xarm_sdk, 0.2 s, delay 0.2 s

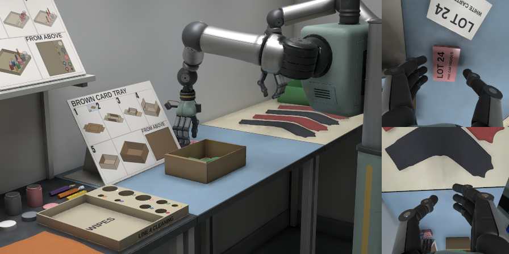R 550 -223 165, 1 0 -100, -98 -22 -1, 30, tips 0 -24 145, 23 23 147, 0 23 146, -23 23 147. L 626 172 42, -1 0 -100, 33 -95 -1, 73, tips 0 46 145, 23 -45 147, 0 -45 147, -23 -45 147. Base. Camera -1010 1658 646, 71 -65 -25, -68 -74 -1
right.set_servo_cartesian([550.4, -223.1, 165.0, -179.7, 0.2, -77.4])
right.set_gripper_position(202)
right.move_thumb(0.0, -24.5, 145.2)
right.move_index(23.0, 23.0, 146.5)
right.move_middle(0.0, 23.1, 146.5)
right.move_ring(-23.0, 23.1, 146.6)
left.set_servo_cartesian([626.3, 171.6, 41.7, -179.6, 0.6, 19.1])
left.set_gripper_position(494)
left.move_thumb(0.0, 46.1, 144.9)
left.move_index(23.0, -44.8, 146.6)
left.move_middle(0.0, -45.0, 146.6)
left.move_ring(-23.0, -44.9, 146.5)
base.move(0.0, 0.0, 0.0)

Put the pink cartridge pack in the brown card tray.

right.set_servo_cartesian([550.5, -223.0, 165.0, -179.7, 0.2, -77.4])
right.set_gripper_position(203)
right.move_thumb(0.0, -24.3, 145.1)
right.move_index(23.0, 23.4, 146.4)
right.move_middle(0.0, 22.4, 146.4)
right.move_ring(-23.0, 22.4, 146.5)
left.set_servo_cartesian([626.8, 171.4, 20.4, -179.7, 0.5, 19.1])
left.set_gripper_position(501)
left.move_thumb(0.0, 46.8, 144.9)
left.move_index(23.0, -45.4, 146.6)
left.move_middle(0.0, -45.7, 146.6)
left.move_ring(-23.0, -45.3, 146.5)
